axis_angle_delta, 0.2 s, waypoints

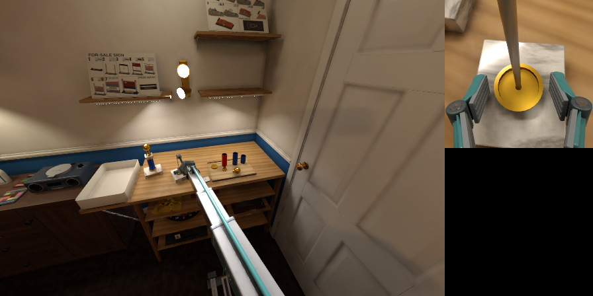R 992 251 58, 69 34 -64, 44 -90 0, 67. Camera 43 148 783, 84 -21 -50, -24 -97 0

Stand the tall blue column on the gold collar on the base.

position: -1.3 -0.7 0.8; rotation: -0.23 0.96 -0.17 0.1
